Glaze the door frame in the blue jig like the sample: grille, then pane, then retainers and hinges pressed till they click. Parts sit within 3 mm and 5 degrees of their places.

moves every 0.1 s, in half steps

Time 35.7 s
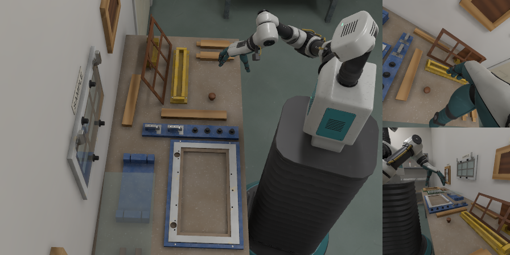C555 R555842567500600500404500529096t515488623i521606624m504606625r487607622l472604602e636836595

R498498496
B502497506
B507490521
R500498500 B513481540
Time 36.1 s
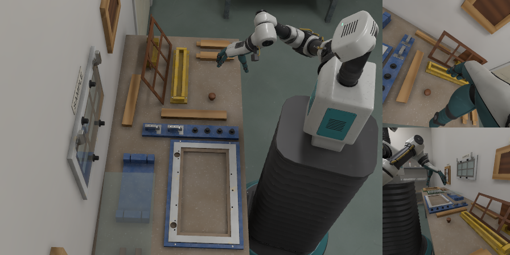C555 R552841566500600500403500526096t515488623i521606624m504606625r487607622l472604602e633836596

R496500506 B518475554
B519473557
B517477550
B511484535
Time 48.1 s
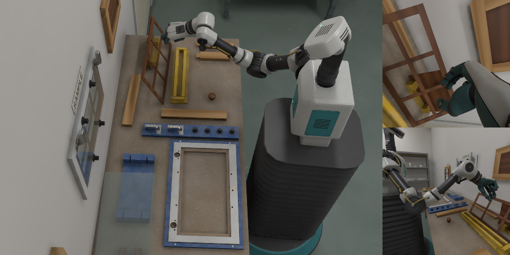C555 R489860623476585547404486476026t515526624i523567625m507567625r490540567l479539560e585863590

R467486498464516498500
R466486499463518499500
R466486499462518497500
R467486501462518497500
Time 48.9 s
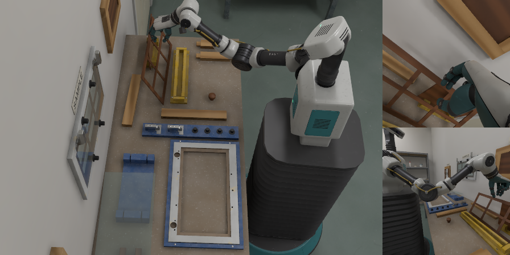C555 R474857622486599505401486505026t515526624i523567625m507567625r490540567l479539560e568849588

R450508498491506501500
R451508499
R457508498
R470504499
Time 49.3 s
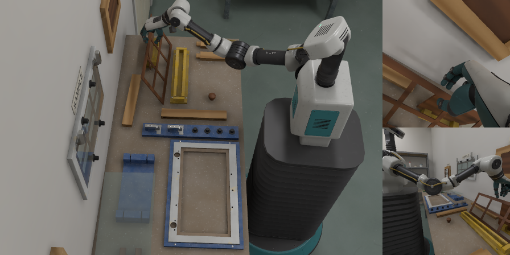C555 R466860622487599501401487509026t515526624i523567625m507567625r490540567l479539560e561842584

R482502498500500500500
R492498498
hold
hold
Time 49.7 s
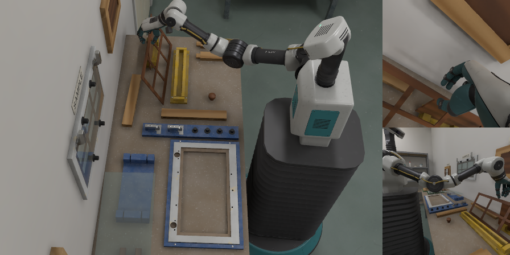C555 R462861622487599501401487509026t515526624i523567625m507567625r490540567l479539560e558839583

R503496498
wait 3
R506496498
hold
R506494498
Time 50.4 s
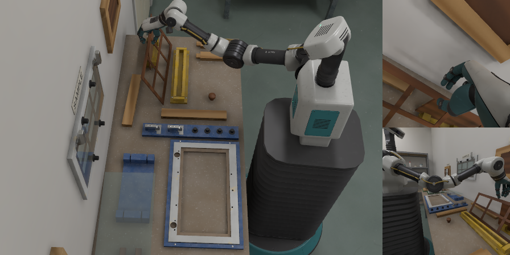C555 R462861622487599501401487509026t515526624i523567625m507567625r490540567l479539560e559840583

hold
hold
hold
R502502496
R501510494
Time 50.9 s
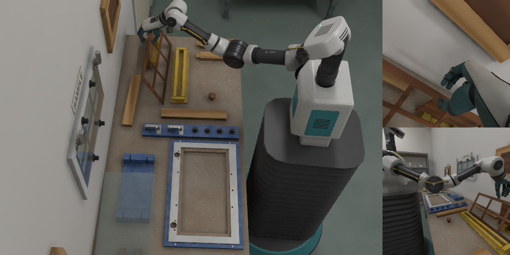C555 R463861622487599501401487509026t515526624i523567625m507567625r490540567l479539560e559840583

R500520490500498500500
R499524488t500505500i500496500m500495500
R502524492
R505520494t500505500m500495500
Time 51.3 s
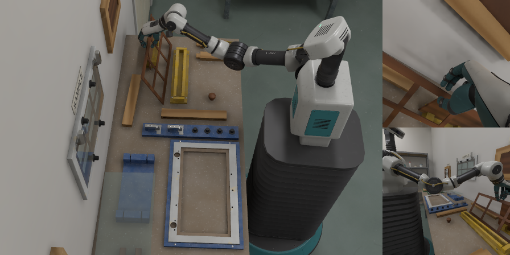C555 R462865621487599501401487508020t515530624i523565625m507564625r490540567l479539560e560842582

R509512496t500504500i500496500m500495500
R512504497t500504500m500499500
R521496498t500504500i500496500
R529492497t500504500i500496500m500502500
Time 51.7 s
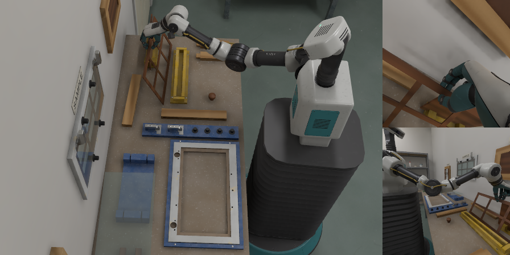C555 R465867620486599501401486508011t515535624i523560625m507561625r490540567l479539560e562845583

R544488497t500505500i500496500
R553486496t500505500i500496500
R559484494t500505500i500496500
R558486492t500505500i500495500
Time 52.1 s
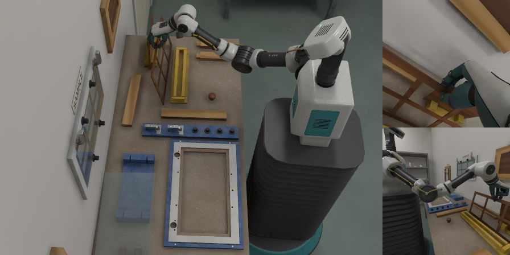C555 R474865620486599501401486508005t515540625i524557626m507562625r490540567l479539560e569851587

R556484493t500503498i500498499m500498499r500500499l500500499
R553484493t501509496i499496498m499495498r500500497l500500498
R542478494t501515493i498493496m499492496l500500497
R528468495r500500497l501500497
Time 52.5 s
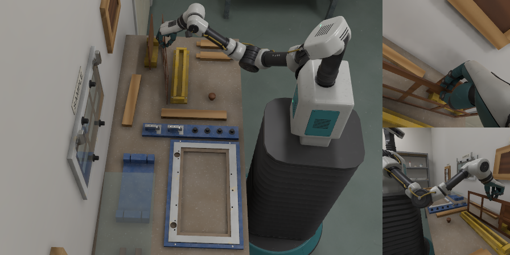C555 R483863619486599501401486508000t515543623i523555625m506559624r490540564l479539558e578856592

R515452497t502513495i498493497m500494498r500500497
R505438497r500500497l501501497
R502430496r500500497
R503430491r500500497l500500498
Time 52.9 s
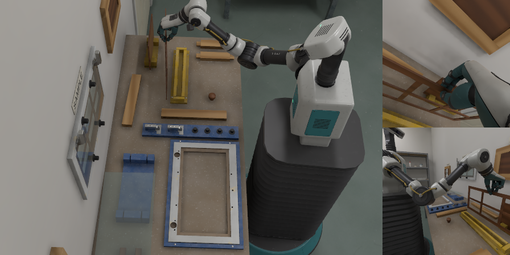C555 R484852619486599501401486508000t515543623i523556625m506558624r491540560l479540555e576852594

R511442473502498499500r500500497l500500498
R518458452500496500500
R525478430500494500500
R530490419500494500500i499492497r499501498l500501498
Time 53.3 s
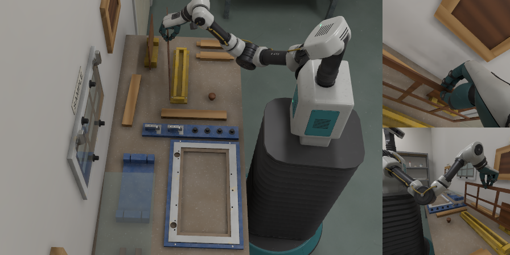C555 R487846610486599501401486505000t515543623i523556625m506558624r491540558l479540553e575852592

R530496412
R530494412500496500500
R530496412500494500500
R530496417500494500500r500502499l500501499
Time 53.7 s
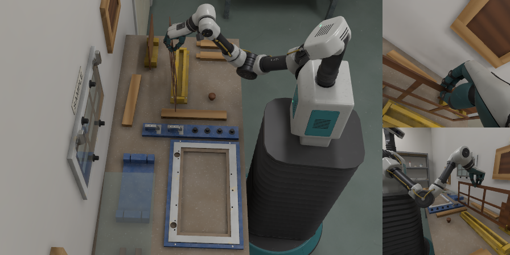C555 R492846594486599501401486502000t515543623i523556625m506558624r490541557l479541551e575859584

R525496430499494498500
R517494450
R510496472
hold
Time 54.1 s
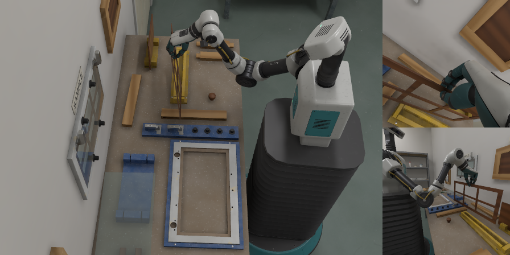C555 R495846586487599500401487500000t515543623i523556625m506558624r490542556l478541551e573863576

hold
R502496499
Rt502512496m500494497r500501500
hold
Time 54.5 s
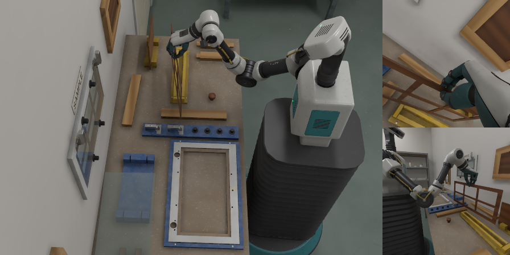C555 R495846586487599500401487500000t515543623i523556625m506558624r490543556l478541551e573863576

hold
R501496497
hold
hold
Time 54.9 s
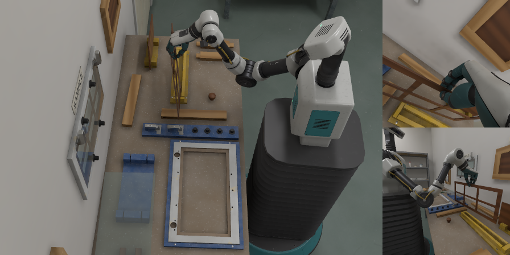C555 R495846586487599500401487500000t515543624i523556625m507558624r490543556l478541551e573863576

R501496497501500502500 B500501500
B499506500
B497513500
B496521499
